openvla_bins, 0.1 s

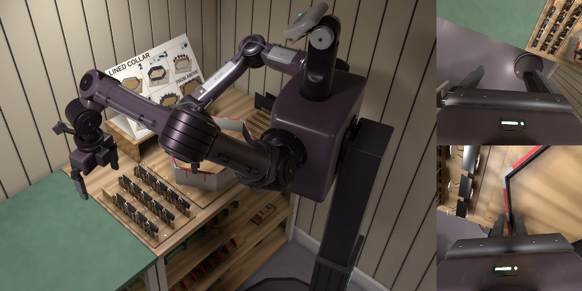R -85 85 1720, 0 75 67, 24 -65 72, 22. L -305 88 1173, 0 75 67, 49 -58 65, 110. Base. Camera 1313, 0 -75 -67

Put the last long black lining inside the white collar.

128 127 127 128 128 128 55 128 128 128 128 128 128 255 128 128 128
